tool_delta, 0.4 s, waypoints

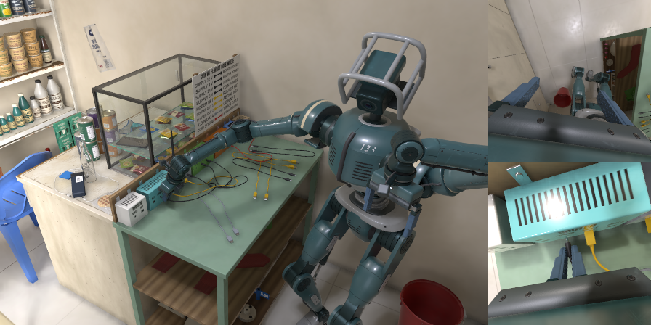R -307 973 1272, -37 90 21, 49 0 87, 9. L 370 626 742, 0 100 0, -58 0 82, 110. Base. Camera 1800, 1 53 85, 100 -2 0

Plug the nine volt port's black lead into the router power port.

R510500505500501500491 L500500500
